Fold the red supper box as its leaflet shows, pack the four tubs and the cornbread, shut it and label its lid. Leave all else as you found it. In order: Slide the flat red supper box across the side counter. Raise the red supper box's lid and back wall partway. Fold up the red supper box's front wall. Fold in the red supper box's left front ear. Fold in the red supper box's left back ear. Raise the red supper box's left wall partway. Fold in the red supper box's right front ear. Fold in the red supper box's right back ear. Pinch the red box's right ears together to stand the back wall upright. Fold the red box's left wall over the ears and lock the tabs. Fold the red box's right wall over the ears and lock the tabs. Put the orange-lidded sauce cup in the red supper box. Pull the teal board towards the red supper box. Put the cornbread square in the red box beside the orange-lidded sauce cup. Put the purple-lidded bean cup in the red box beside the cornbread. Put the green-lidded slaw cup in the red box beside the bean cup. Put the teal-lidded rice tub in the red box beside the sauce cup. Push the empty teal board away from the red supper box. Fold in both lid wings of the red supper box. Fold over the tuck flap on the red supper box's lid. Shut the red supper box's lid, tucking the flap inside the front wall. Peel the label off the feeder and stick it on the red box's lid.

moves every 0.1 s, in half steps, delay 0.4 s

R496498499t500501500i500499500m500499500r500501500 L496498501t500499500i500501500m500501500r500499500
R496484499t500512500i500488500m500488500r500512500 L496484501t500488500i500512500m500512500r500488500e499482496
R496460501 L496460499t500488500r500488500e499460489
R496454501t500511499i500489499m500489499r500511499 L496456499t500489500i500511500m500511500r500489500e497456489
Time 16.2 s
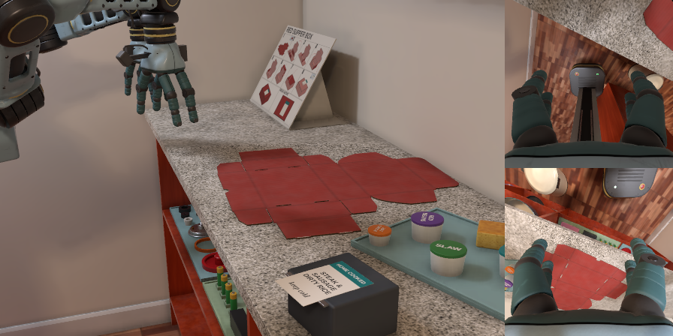C518 R457566540500600500435500576112t519434631i519566631m481566631r481434631e414510476 L430576632500600500566500425112t519566631i519434631m481434631r481566631e360541658

Rt500511499i500490499m500490499r500510499 L496470499t500489500i500511500m500511500r500489500
Rt500512500i500489500m500489500r500511500 Lt500489500i500511500m500511500r500489500
Rt500513500i500488500m500488500r500512500 Lt500489500i500511500m500511500r500489500
Rt500513500i500488500m500488500r500512500 Lt500489500i500511500m500511500r500489500
R498498499t500512500i500488500m500488500r500512500 Lt500489500i500511500m500511500r500489500
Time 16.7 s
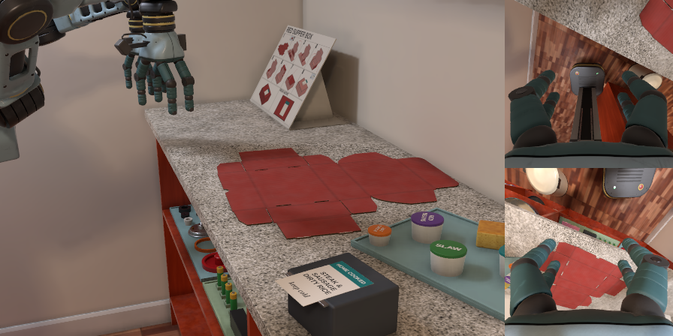C518 R456560540500600500435500576089t519448631i519553631m481553631r481447631e414509476 L430571631500600500566500425090t519553631i519446631m481446631r481554631e360535657

Rt500512500i500488500m500488500r500512500 Lt500489500i500511500m500511500r500489500
Rt500512500i500488500m500488500r500512500 Lt500488500i500512500m500512500r500488500
Rt500512500i500488500m500488500r500512500 L494498500t500488500i500512500m500512500r500488500
Rt500512500i500488500m500488500r500512500 Lt500487499i500513499m500513499r500487499
Rt500505500i500488500m500488500r500512500 Lt500489499i500513499m500513499r500487499
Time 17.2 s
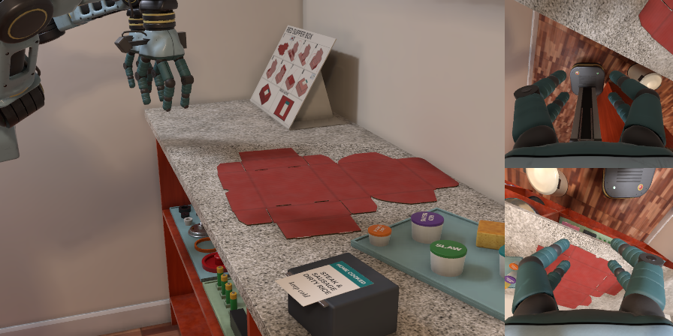C518 R457560540500600500435500576052t519468631i519536631m481536631r481464631e414508476 L430570632500600500566500425056t519535631i519463632m481463632r481537632e360534657

Rt500505500i500494500m500494500r500506500 Lt500494500i500511500m500511500r500489500
Ri500494500m500494500r500506500 Lt500496500i500505500m500505500r500495500
Rt500503499i500496498m500496498r500504498 Lt500500501
Rt500501500i500497500m500497500r500503500 Lt500495499i500507498m500507498r500493498 B500500499
Rt500505498i500492497m500492497r500508497 Lt500497499i500505499m500505499r500495499 B504496491
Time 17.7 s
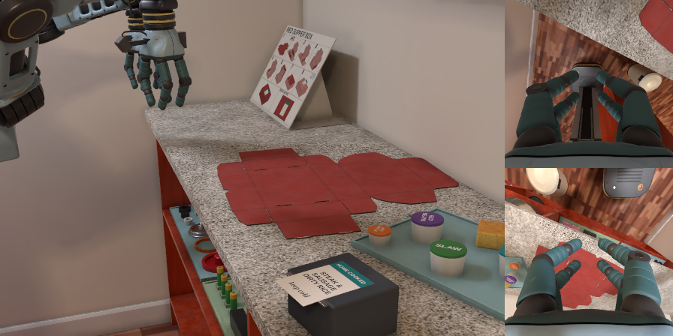C518 R457560540500600500435500576020t519483631i519519631m481519631r481481631e414508476 L429570632500600500566500425020t519516631i519480631m481480631r481520631e360534657

Rt500510496i500485494m500485494r500515494 Lt500499500i500501500m500501500r500499500 B510490477
Rt500501499i500498499m500498499r500502499 Lt500502501 B516483462
Rt500495502i500505502m500505502r500495502 B521477448
Rm500507503r500493503 Lt500501500 B525472438
Ri500505502 B527469432
